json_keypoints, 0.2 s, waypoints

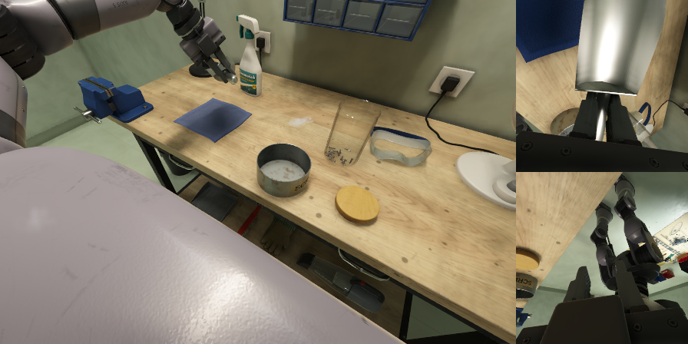R 395 -296 172, -31 38 -87, -71 -71 -5, 36. L 558 434 200, 41 -32 -86, 76 -40 51, 17. Camera 124 44 444, 56 37 -74, 55 -83 0
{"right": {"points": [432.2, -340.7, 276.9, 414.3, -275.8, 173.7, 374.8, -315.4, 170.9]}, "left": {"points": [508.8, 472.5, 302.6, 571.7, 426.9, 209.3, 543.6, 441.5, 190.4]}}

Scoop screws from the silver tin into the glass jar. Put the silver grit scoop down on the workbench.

{"right": {"points": [432.2, -340.8, 276.8, 414.6, -276.1, 173.4, 375.2, -315.7, 170.5]}, "left": {"points": [519.0, 511.2, 289.4, 573.7, 479.9, 186.8, 558.1, 488.5, 177.8]}}
